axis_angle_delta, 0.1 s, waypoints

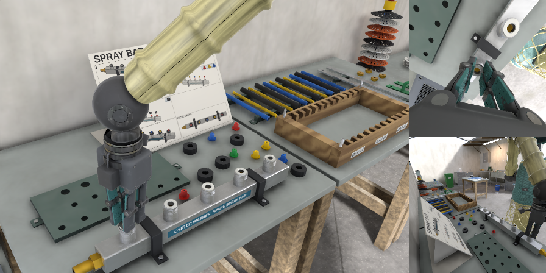R 694 195 114, -1 0 -100, -99 -12 0, 19. Base. Camera 273 530 613, 52 -68 -52, -77 -63 6

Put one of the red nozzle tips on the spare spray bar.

position: 0.7 -3.0 0.6; rotation: 0.46 0.03 0.89 0.3
